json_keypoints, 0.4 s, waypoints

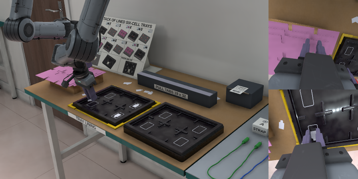R 116 85 39, 28 0 -96, -1 -100 0, 19. L 268 299 101, 20 0 -98, 0 -100 0, 24. Base. Camera -727 -1087 732, 62 66 -42, 70 -71 -7
{"right": {"points": [82.0, 85.4, 154.4, 115.8, 104.6, 39.2, 115.5, 65.9, 39.2]}, "left": {"points": [243.3, 298.6, 218.0, 267.8, 276.8, 100.5, 267.8, 321.0, 100.6]}, "base": [0.0, 0.0, 0.000]}

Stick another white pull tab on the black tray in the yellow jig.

{"right": {"points": [84.3, 85.8, 148.7, 117.8, 103.7, 33.4, 117.5, 68.0, 33.4]}, "left": {"points": [243.5, 298.3, 218.0, 268.0, 276.6, 100.5, 268.1, 320.7, 100.6]}, "base": [0.0, -0.3, 0.000]}
